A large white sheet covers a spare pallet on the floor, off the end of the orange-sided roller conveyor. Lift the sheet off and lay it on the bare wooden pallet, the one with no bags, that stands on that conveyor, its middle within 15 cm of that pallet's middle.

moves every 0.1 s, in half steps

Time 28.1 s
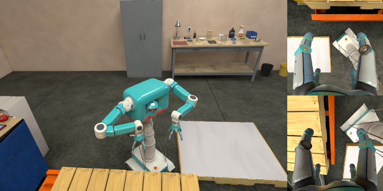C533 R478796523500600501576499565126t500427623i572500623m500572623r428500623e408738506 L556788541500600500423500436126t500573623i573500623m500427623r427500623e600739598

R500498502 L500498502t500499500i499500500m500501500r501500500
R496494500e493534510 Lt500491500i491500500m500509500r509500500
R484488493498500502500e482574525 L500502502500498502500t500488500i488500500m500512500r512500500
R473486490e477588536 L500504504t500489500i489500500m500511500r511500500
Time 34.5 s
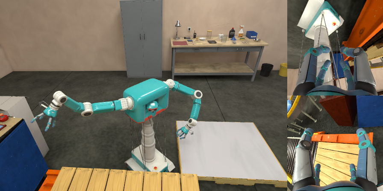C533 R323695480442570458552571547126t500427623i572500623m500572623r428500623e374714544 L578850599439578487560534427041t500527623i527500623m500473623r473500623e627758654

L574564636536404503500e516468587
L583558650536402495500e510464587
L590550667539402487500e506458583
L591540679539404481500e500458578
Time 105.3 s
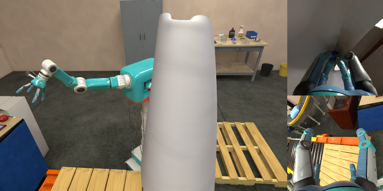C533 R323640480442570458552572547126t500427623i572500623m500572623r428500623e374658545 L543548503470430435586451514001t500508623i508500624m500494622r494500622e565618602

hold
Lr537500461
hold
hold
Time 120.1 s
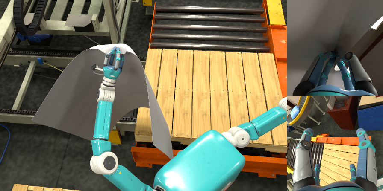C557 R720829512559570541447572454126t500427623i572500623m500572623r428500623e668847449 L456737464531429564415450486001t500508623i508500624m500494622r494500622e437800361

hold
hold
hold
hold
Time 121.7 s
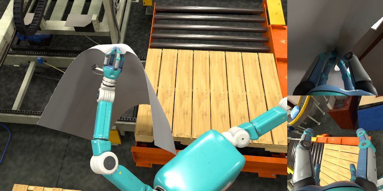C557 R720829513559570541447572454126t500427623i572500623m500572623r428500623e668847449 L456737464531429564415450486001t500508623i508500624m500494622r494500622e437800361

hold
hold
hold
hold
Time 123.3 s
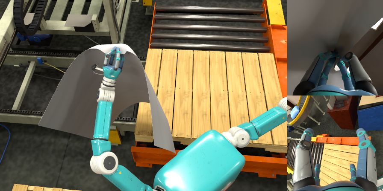C557 R720829513559570541447572454126t500427623i572500623m500572623r428500623e668847449 L456737464531429564415450486001t500508623i508500624m500494622r494500622e437800361

hold
hold
hold
hold
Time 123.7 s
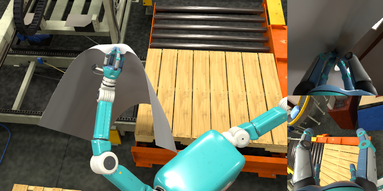C557 R720829513559570541447572454126t500427623i572500623m500572623r428500623e668847449 L456737464531429564415450486001t500508623i508500624m500494622r494500622e437800361

hold
hold
hold
hold
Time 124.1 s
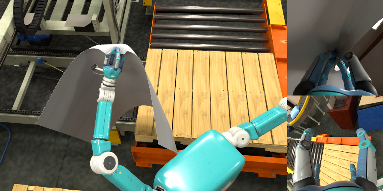C557 R720829513559570541447572454126t500427623i572500623m500572623r428500623e668847449 L456737464531429564415450486001t500508623i508500624m500494622r494500622e437800361

hold
hold
hold
hold
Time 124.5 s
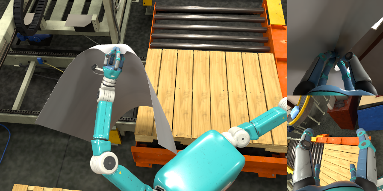C557 R720829513559570541447572454126t500427623i572500623m500572623r428500623e668847449 L456737464531429564415450486001t500508623i508500624m500494622r494500622e437800361

hold
hold
hold
hold
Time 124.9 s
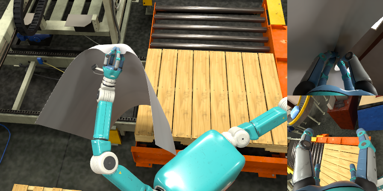C557 R720829513559570541447572454126t500427623i572500623m500572623r428500623e668847449 L456737464531429564415450486001t500508623i508500624m500494622r494500622e437800361

hold
hold
hold
hold
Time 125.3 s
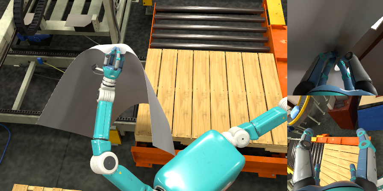C557 R720829513559570541447572454126t500427623i572500623m500572623r428500623e668847449 L456737464531429564415450486001t500508623i508500624m500494622r494500622e437800361

hold
hold
hold
hold
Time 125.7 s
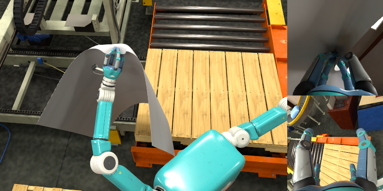C557 R720829513559570541447572454126t500427623i572500623m500572623r428500623e668847449 L456737464531429564415450486001t500508623i508500624m500494622r494500622e437800361

hold
Le510490496
Le518482493
L510494502
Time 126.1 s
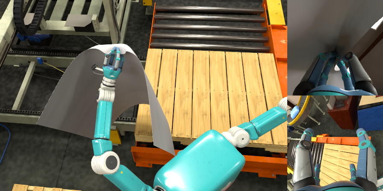C557 R720829513559570541447572454126t500427623i572500623m500572623r428500623e668847449 L456737464531429564415450486001t500508623i508500624m500494622r494500622e439798361

L531496516500500498500
L553496529
L576496540500498496500
L592496549
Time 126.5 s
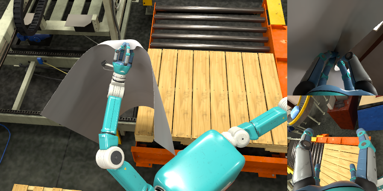C557 R719829513559570541447572454126t500427623i572500623m500572623r428500623e668847449 L469737471529429565414452486001t500508623i508500624m500494622r494500622e444796366

L598498551502498496500e560494551
L596498551e568496551
L596496549500500496500e571498554
L594498549500500494500e573506556
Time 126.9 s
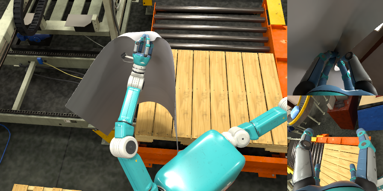C557 R720829513559570541447572454126t500427623i572500623m500572623r428500623e668847449 L487738481527429565413453486001t500508623i508500624m500494622r494500622e458795377

L594498551e581516558
L592498551500498496500
L588498546500498496500
L568504535
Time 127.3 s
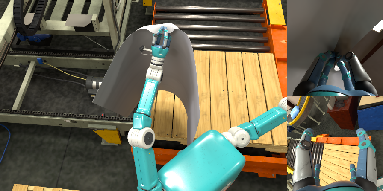C557 R720829513559570541447572454126t500427623i572500623m500572623r428500623e668847449 L509739493525429566411456486001t500508623i508500624m500494622r494500622e476800390

L529522519498502500500
L492544506494506502500
L470564499492508504500
L466582500492510506500
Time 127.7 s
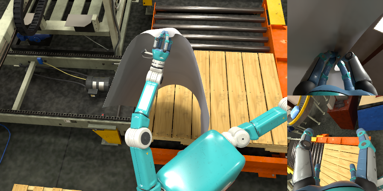C557 R719828512559570541447572454126t500427623i572500623m500572623r428500623e668847449 L507751495529433569412454492001t500508623i508500624m500494622r494500622e473801391

L468590498490512506500e437502481
L472594495488512507500
L473592483488510507500
L471588471490510506500
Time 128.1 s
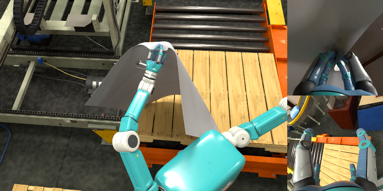C557 R720829513559570541447572454126t500427623i572500623m500572623r428500623e668847449 L501772493537441572414450504001t500508623i508500624m500494622r494500622e459802386

L472588461488506505500
L476584453488504505500e450494456
L481580445488504505500
L483578441488504505500
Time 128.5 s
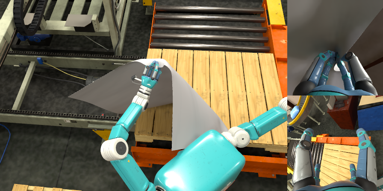C557 R720829512559570541447572454126t500427623i572500623m500572623r428500623e668847449 L495791482542450576416447511001t500508623i508500624m500494622r495500622e447802377

L481578441488504505500
L481578443488502505500
L483580445488502505500
L485584447488504507500e468510468
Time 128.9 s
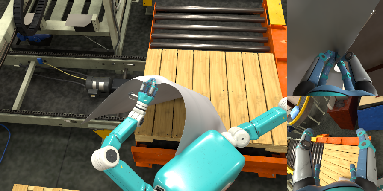C557 R720829512559570541447572454126t500427623i572500623m500572623r428500623e668847449 L491809470545459580418445518001t500508623i508500624m500494622r495500622e437803368

L488586455489502511500
L490590461491500516500r537500461
L489594469493498518500
L491592474493498520500
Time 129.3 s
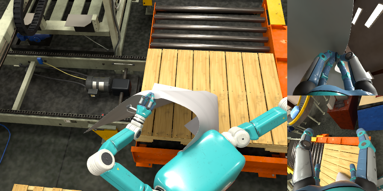C557 R720829512559570541447572454126t500427623i572500623m500572623r428500623e668847449 L488830462548470582425437521001t500508623i508500624m500494621r495500622e432806365

L495580480493498518500e492514506
L497566484493500514500e496510508
L499552486496500510500
L496534492498498508500
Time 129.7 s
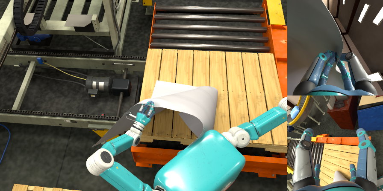C557 R720829512559570541447572454126t500427623i572500623m500572623r428500623e668847449 L487844459550478584431431523001t500508623i508500624m500494621r495500622e430809366

L498518496
Lm500535465
L502498498498502500500
hold
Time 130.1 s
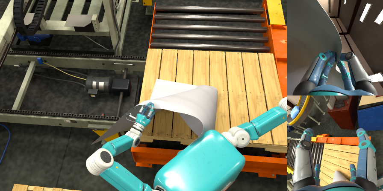C557 R720829512559570541447572454126t500427623i572500623m500572623r428500623e668847449 L487846459550480584432431524001t500508623i508500624m500494621r495500622e430810366

hold
hold
hold
hold
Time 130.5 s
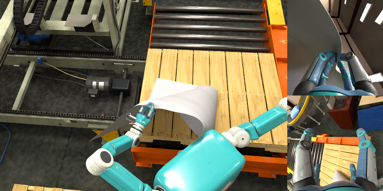C557 R720829512559570541447572454126t500427623i572500623m500572623r428500623e668847449 L487846459550480584432431524001t500508623i508500624m500494621r495500622e430810366

hold
hold
hold
hold
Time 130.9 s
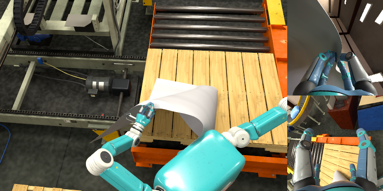C557 R720829512559570541447572454126t500427623i572500623m500572623r428500623e668847449 L487846459550480584432431524001t500508623i508500624m500494621r495500622e430810366

L504476504504500500500
L507452512506500498500
L509432516508500494500
L509422520510500494500
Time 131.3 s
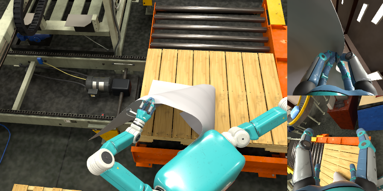C557 R720829512559570541447572454126t500427623i572500623m500572623r428500623e668847449 L488837461550476583431431522001t500508623i508500624m500494621r495500622e432807365

L509416522510500494500
L511414523510500494500e522476499
L511414523510500494500e524476501
L513416521512500495500
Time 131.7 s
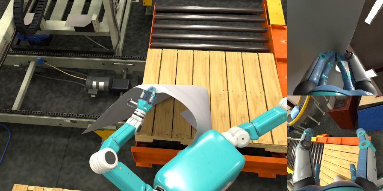C557 R720829512559570541447572454126t500427623i572500623m500572623r428500623e668847449 L491817467549467581428433516001t500508623i508500624m500494621r494500622e436803365

L511414521512498493500
L509414522510498492500
L511414523510500494500
L513416523510500494500
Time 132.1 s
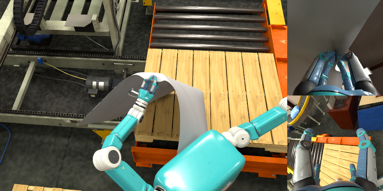C557 R720829512559570541447572454126t500427623i572500623m500572623r428500623e668847449 L493799472547459578425435511001t500508623i508500624m500494621r494500622e440800366

L513414523512500493500
L513414523514500493500e527490517
L513416523514500493500e531490520
L513416523512500493500
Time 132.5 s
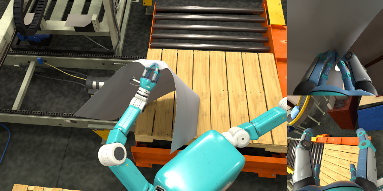C557 R720829513559570541447572454126t500427623i572500623m500572623r428500623e668847449 L496781478544449574421439505001t500508623i508500624m500494621r494500622e446797370

L515414523512500493500
L517416523512500495500
L519418525510500494500
L519416525510498492500
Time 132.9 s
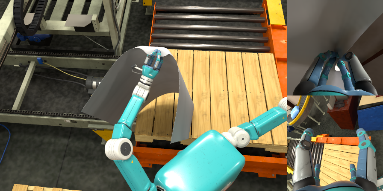C557 R720829513559570541447572454126t500427623i572500623m500572623r428500623e668847449 L499764483542442570418442501001t500508623i508500624m500494621r494500622e452797376

L521416525512498493500
L521418525514500493500
L519424523514500493500m500535464e556512543
L517428523512500495500
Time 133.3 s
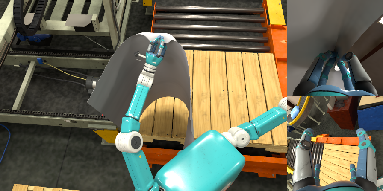C557 R720829513559570541447572454126t500427623i572500623m500572623r428500623e668847449 L504747489539434565416447496001t500508623i508500624m500494622r494500622e463799385

L517436519510500494500
L513450515508498494500
L508462510508498496500
L504472504
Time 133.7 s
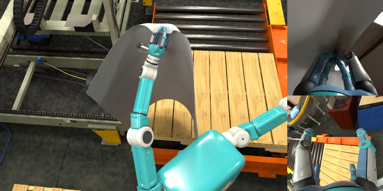C557 R720829512559570541447572454126t500427623i572500623m500572623r428500623e668847449 L506738492537430562414449494001t500508623i508500624m500494622r494500622e475803393

L502484502504500498500
hold
hold
hold
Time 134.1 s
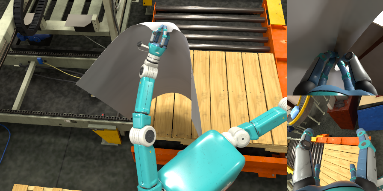C557 R720829513559570541447572454126t500427623i572500623m500572623r428500623e668847449 L507737492537430561414450494001t500508623i508500624m500494622r494500622e477805394

hold
hold
L500496496
L500498496
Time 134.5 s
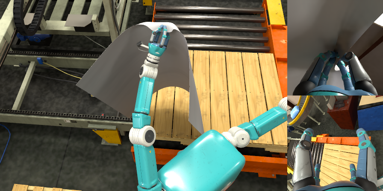C557 R720829513559570541447572454126t500427623i572500623m500572623r428500623e668847449 L506737492536430561414450494000t500508623i508500624m500494622r494500622e477805394

hold
hold
hold
hold
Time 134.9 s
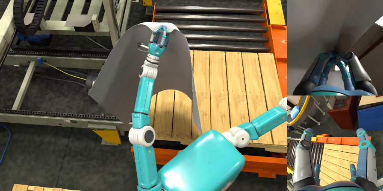C557 R720829513559570541447572454126t500427623i572500623m500572623r428500623e668847449 L506737492536430561414450494000t500508623i508500624m500494622r494500622e477804394

hold
hold
hold
hold
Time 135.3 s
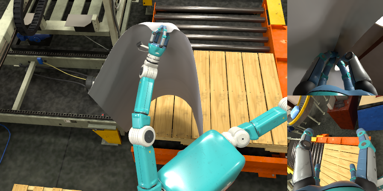C557 R720829513559570541447572454126t500427623i572500623m500572623r428500623e668847449 L506737492536430561414450494000t500508623i508500624m500494622r494500622e477804394

hold
hold
hold
hold
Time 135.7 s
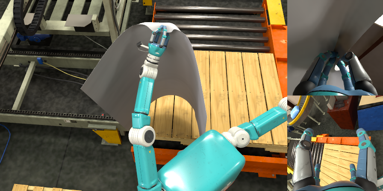C557 R720829513559570541447572454126t500427623i572500623m500572623r428500623e668847449 L506737492536430561414450494000t500508623i508500624m500494622r494500622e477804394

hold
hold
hold
hold
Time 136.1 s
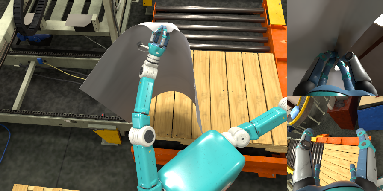C557 R720829513559570541447572454126t500427623i572500623m500572623r428500623e668847449 L506737492536430561414450494000t500508623i508500624m500494622r494500622e477804394

hold
hold
hold
hold
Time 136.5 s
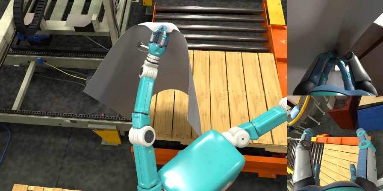C557 R720829513559570541447572454126t500427623i572500623m500572623r428500623e668847449 L506737492536430561414450494000t500508623i508500624m500494622r494500622e477804394

hold
hold
hold
hold
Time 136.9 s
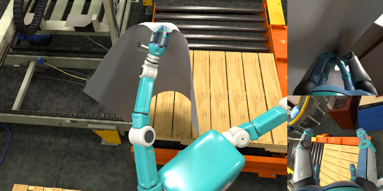C557 R720829513559570541447572454126t500427623i572500623m500572623r428500623e668847449 L506737492536430561414450494000t500508623i508500624m500494622r494500622e477804394

hold
hold
hold
hold
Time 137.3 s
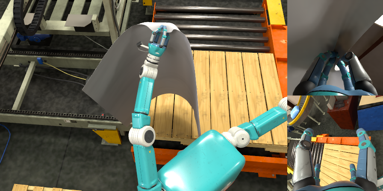C557 R720829513559570541447572454126t500427623i572500623m500572623r428500623e668847449 L506737492536430561414450494000t500508623i508500624m500494622r494500622e477804394

hold
hold
hold
hold
